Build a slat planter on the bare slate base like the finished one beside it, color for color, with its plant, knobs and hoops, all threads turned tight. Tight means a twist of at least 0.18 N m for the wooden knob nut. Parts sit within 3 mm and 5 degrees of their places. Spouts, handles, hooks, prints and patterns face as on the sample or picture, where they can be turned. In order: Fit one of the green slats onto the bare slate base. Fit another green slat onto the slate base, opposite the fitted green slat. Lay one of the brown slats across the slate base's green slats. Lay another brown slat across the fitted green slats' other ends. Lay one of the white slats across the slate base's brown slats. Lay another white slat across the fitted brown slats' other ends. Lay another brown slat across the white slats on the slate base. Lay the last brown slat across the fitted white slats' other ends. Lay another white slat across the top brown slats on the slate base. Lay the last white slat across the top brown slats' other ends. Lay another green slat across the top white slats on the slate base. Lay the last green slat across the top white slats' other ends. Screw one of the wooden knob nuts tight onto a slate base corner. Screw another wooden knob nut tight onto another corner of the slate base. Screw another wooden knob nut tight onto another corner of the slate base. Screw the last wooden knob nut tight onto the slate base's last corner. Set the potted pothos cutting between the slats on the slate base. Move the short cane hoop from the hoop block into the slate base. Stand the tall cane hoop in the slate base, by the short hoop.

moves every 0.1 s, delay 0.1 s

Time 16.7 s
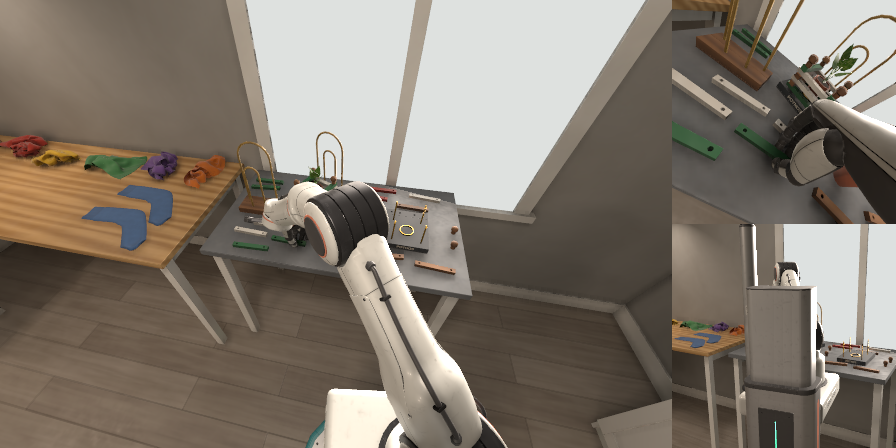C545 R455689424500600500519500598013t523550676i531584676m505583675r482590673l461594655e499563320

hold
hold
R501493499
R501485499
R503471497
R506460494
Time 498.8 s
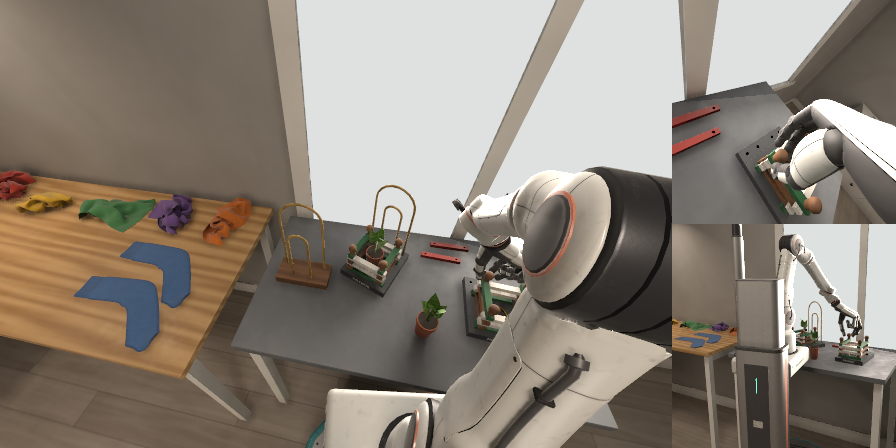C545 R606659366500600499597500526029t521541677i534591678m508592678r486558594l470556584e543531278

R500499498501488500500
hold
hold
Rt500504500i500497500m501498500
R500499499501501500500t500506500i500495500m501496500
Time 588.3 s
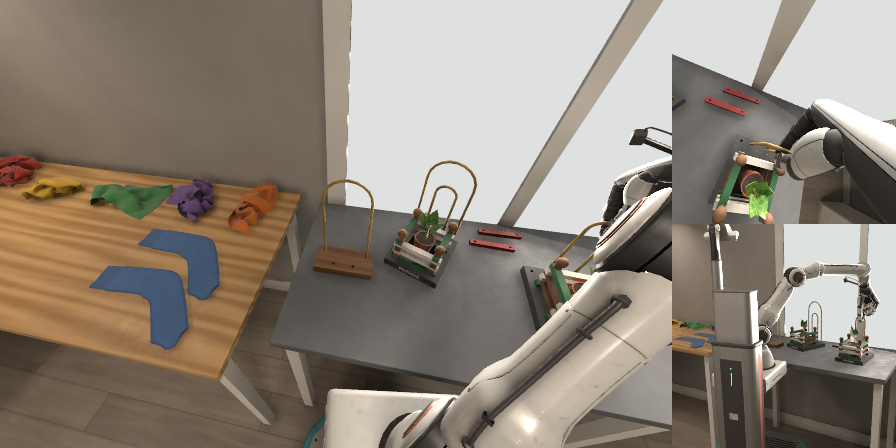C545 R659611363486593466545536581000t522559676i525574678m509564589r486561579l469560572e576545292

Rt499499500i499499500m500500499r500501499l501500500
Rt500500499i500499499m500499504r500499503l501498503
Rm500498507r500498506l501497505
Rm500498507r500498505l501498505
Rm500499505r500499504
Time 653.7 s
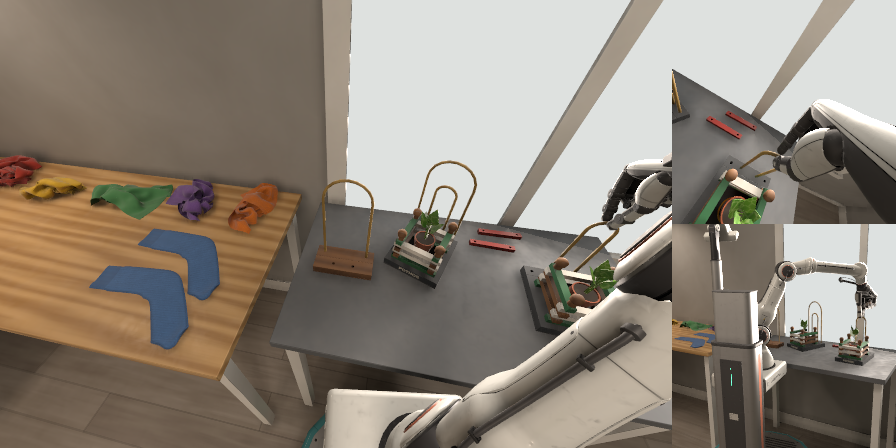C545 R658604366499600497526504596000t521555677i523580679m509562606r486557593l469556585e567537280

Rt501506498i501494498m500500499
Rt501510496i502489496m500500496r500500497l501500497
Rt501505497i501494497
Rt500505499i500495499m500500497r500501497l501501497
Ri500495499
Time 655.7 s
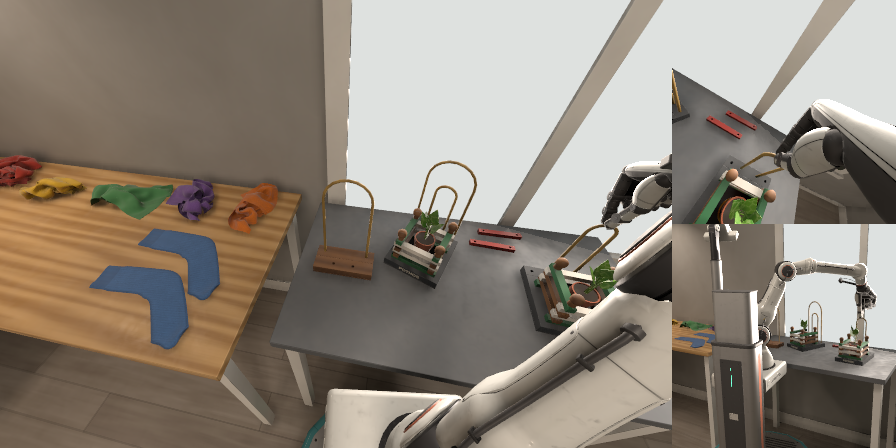C545 R658605366499600497526503596000t521560676i524574678m509562601r486558589l469556581e567537280

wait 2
R499503499
R499505499
R500506499
R500506499
R500506499
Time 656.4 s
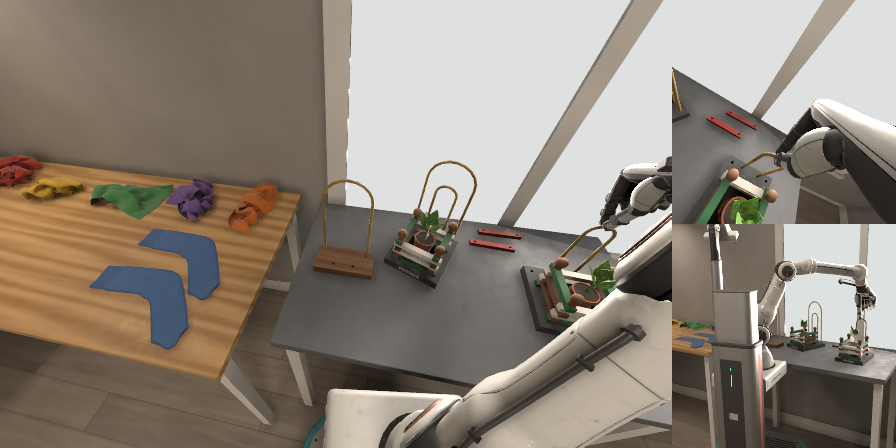C545 R658606366499600497526503596000t521560676i524574678m509562601r486558589l469556581e567537280

R499506499
hold
R499502500
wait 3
R500502499
R500504499
R499505499
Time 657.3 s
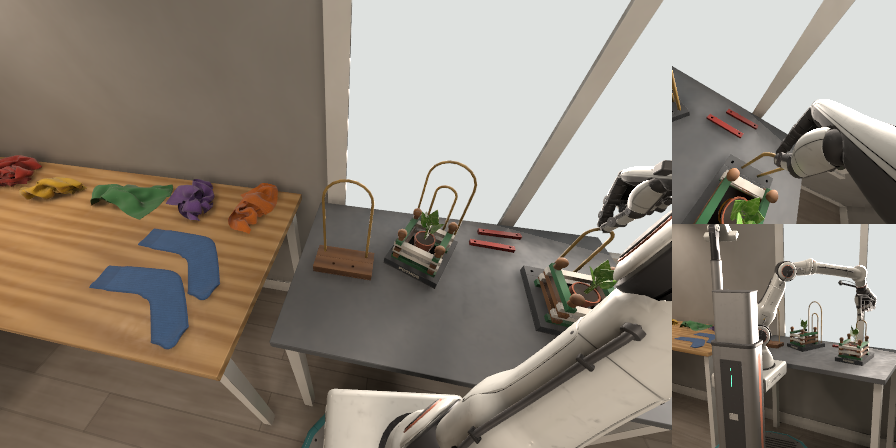C545 R658608366499600497526503596000t521560676i524574678m509562601r486558589l469556581e567537280

R499505499
hold
hold
R500505499
hold
hold
R500506499
R500507500
R499508500
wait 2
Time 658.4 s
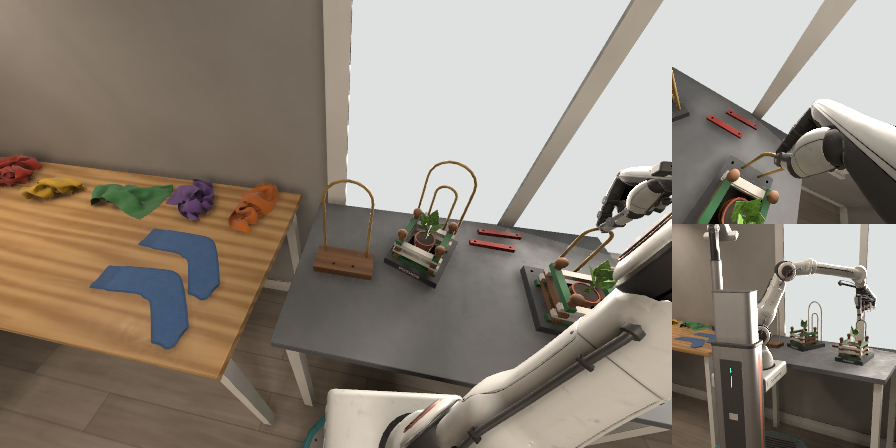C545 R657608367499600497526503596000t522560676i524573677m509562601r486558589l469556581e567537280

R500508499
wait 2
R500505498
R500502498
R501498499
R501493499
R500485499
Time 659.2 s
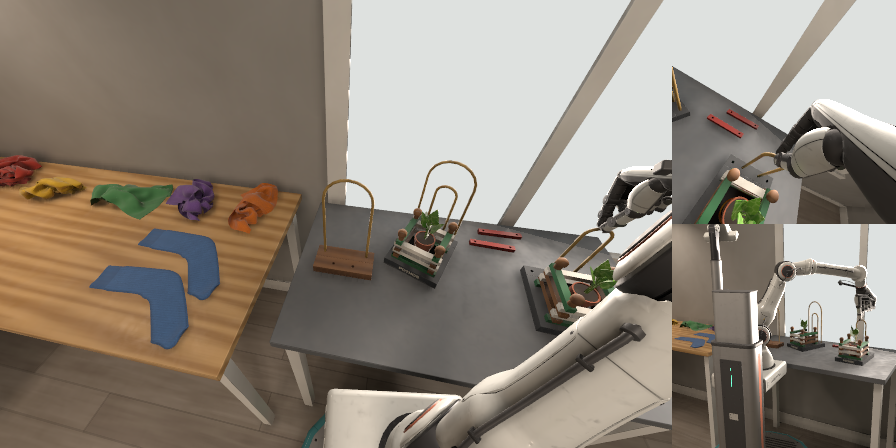C545 R657608366499600497526504596000t521560676i524574678m509562601r486558589l469556581e567537280

R499480499t501506498i501495498
R499482500t501507498i501493498m500500499
R499487500t501508497i501492497l501500499
R499492500t501509497i501490497m500500498r500500499
R499497499t502510496i502489496
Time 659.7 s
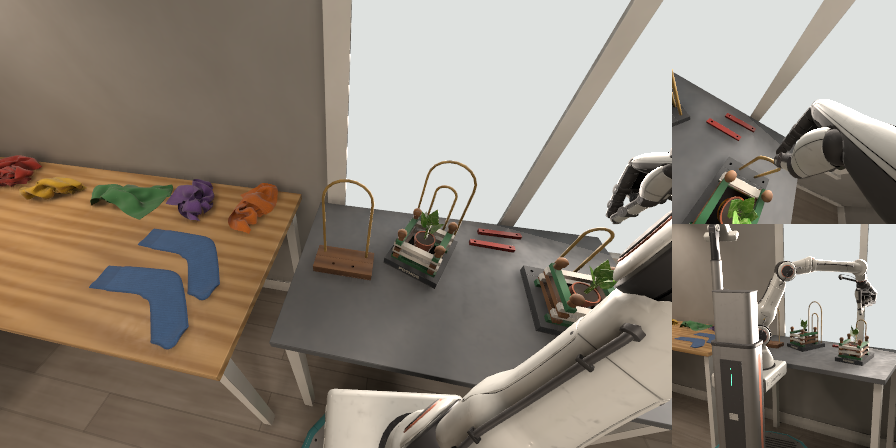C545 R657600366499600497526503596000t521559677i523575678m509562600r486558589l470556581e567537280

Rt502512496i502489496r500501499l500500499
Rt501505499i501496499m500500496r500501496l501501497
Rt501502499i501498499m500500496
Rr500501497l500501498
Ri500498499r500501500
Rm500500501
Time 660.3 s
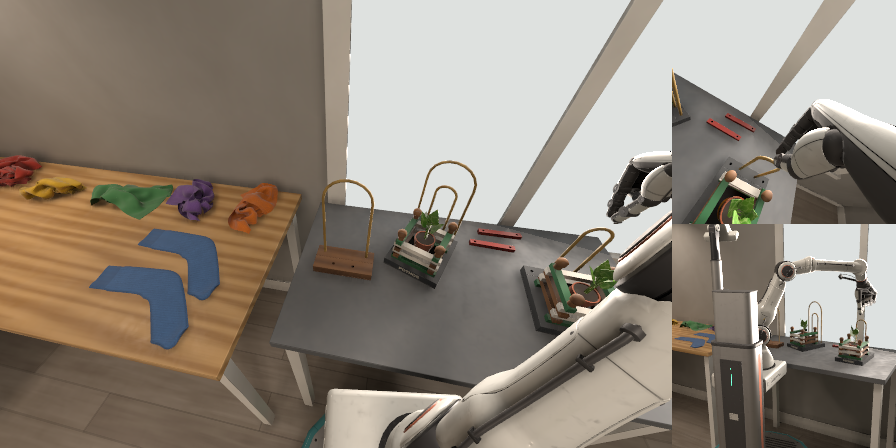C545 R657600366499600497526504596000t521558676i524575678m509562595r486559585l470557577e567537280

Rr500500501
Rt500495501i499509502
Rt499472505i498527505m500500503r500499502l501499501
Rt498455504i497548503m500498505r500500503l501499502
Rt502445500i498556497m499499507r500500503l501498504
Rt502456496i500539496m499500507r499500503l501498504
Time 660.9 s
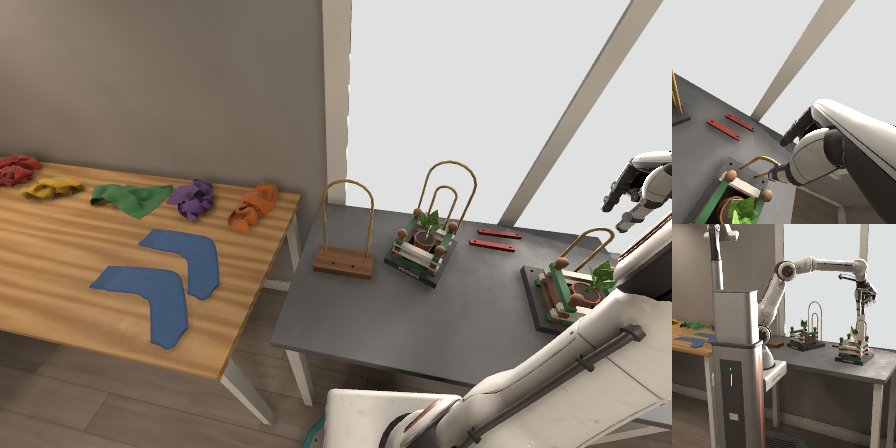C545 R657600366499600497526504596041t520524681i521612683m509561600r486558587l470557579e567537280

Rt502470495i501527494r499500503l501498504
Rt500484496r500500503l500500503
Rr500500503
Rl500501502
Ri500499500r500499502
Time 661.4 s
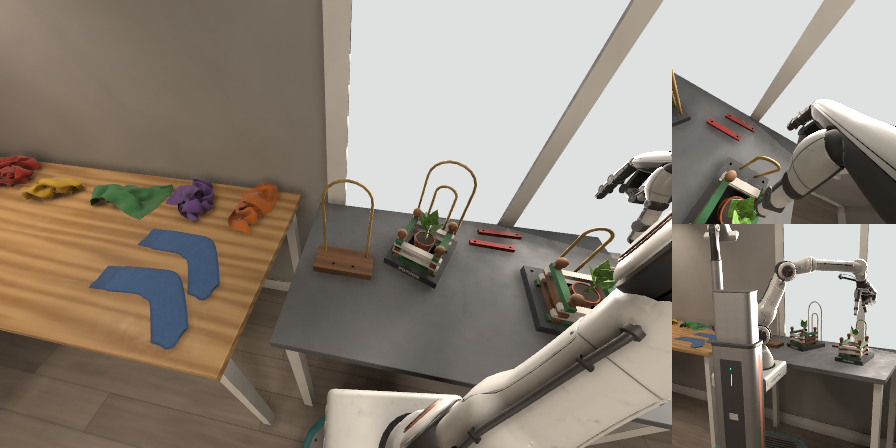C545 R657600366499600497526504596100t522485675i521649676m508562606r486558592l470555584e567537280

Ri500499500
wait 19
R495494500t500506502i500495502
R488489501t500512501i500486502
R474485502t500516501i500482502
R461484503
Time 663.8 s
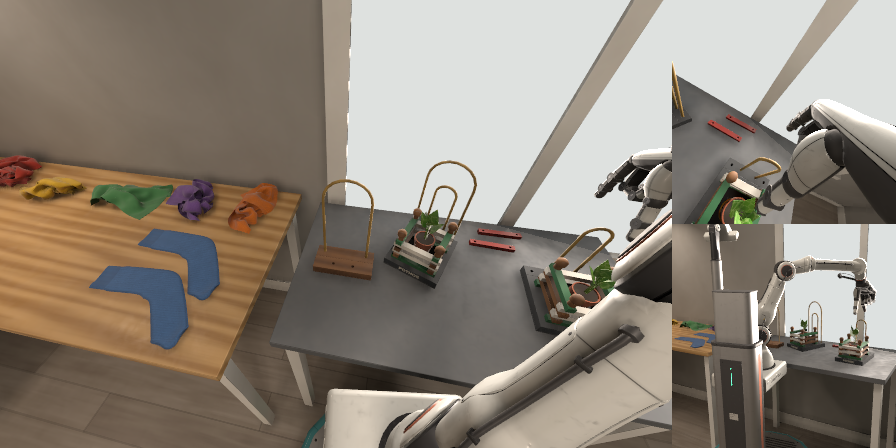C545 R656598366499600497526504596096t522487676i521646677m508562606r486557594l470556585e565536279

R452485505500499500500t500510500i500489500
R448488506t500512500i500489500
R446491506t500514500i500489500
R446492506t500512500i500489499
R446494506t500510499i500488491
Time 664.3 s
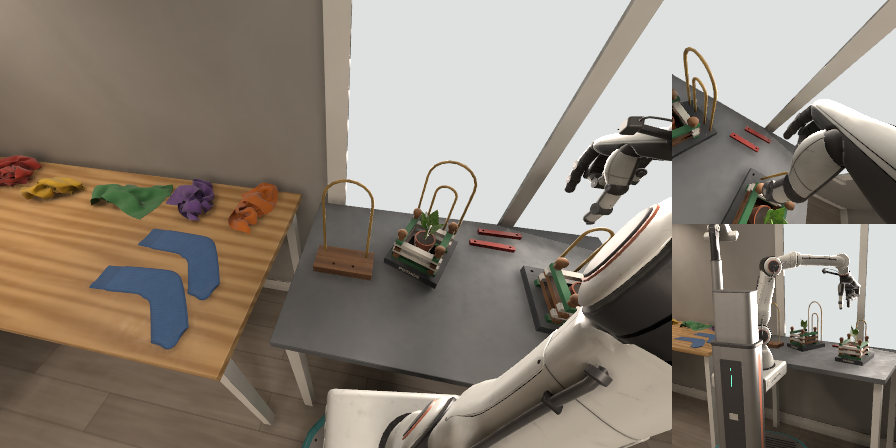C545 R630591370499600497525503597059t522511677i522620678m508562606r486557594l470556585e548530271

R446494507499499500500t499509494i500488485
R447494507t500510487i502488481
R447495507500499501500t500508485i502490487
R447496507t500503491i502490493
R448495507500499501500t501505490i501491499
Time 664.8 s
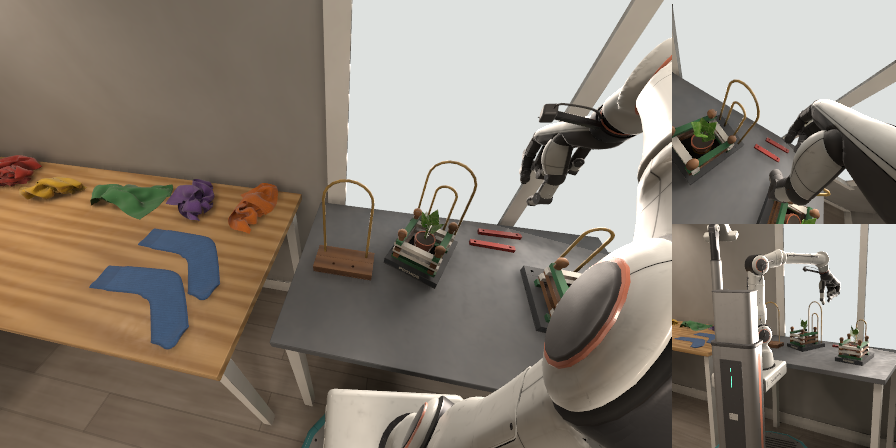C545 R603588373500600496525504597034t522526668i523601660m508562606r486557594l470556585e535529260

R446495508t502510493i501495500
R447496507500499501500t502512494i500495500
R447496507t501509498i500496499
R448496507500499501500t501506500i500496500
R447495508t500502500
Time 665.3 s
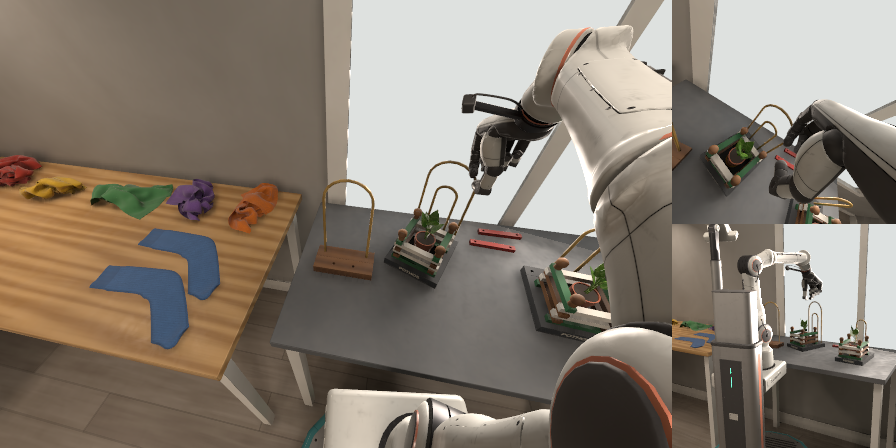C545 R571586378500600496524504597015t524540655i524591657m508562605r486557594l470556585e532529250

R447495508500499501500
R448495508t500502500
R449496507500499501500t500500499i500497499
R448496507t501506498i501492497m500500497r500500497l500500497
R447496507500499502500t500501500i500498499m500501500r500499500l501500500
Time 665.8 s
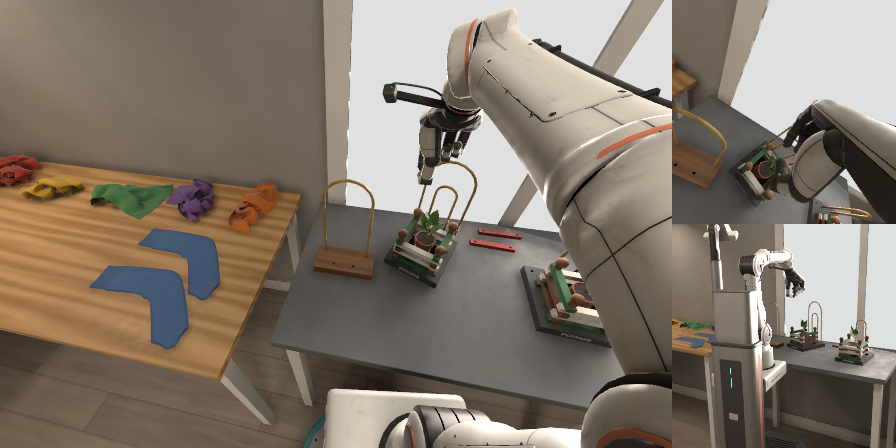C545 R544584382500600496523504597011t524543655i525589657m509562605r486557594l470556585e535529248

R448498507t500501501i500502500m500500501r500500501
R447499506500499501500l500500501
R452502505m500500501
R457506504500499501500
R472510502
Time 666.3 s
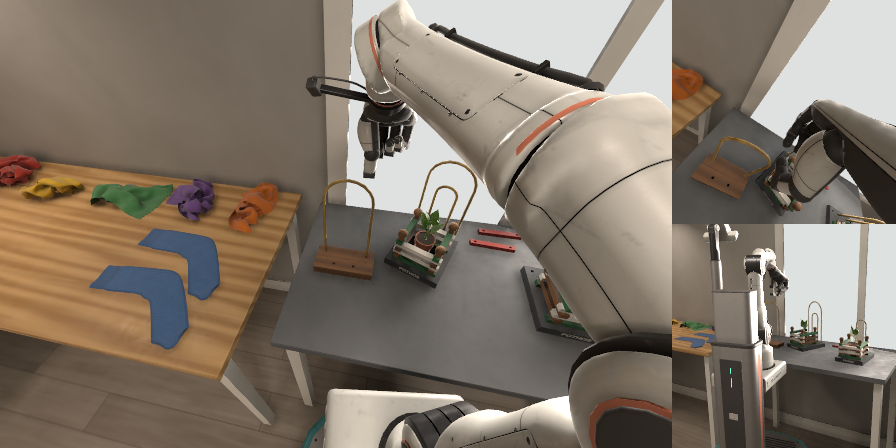C545 R512583385500600496521504598009t524545655i525589656m509561606r486557594l470556584e537529255

R488511501
R497507500
hold
hold
hold
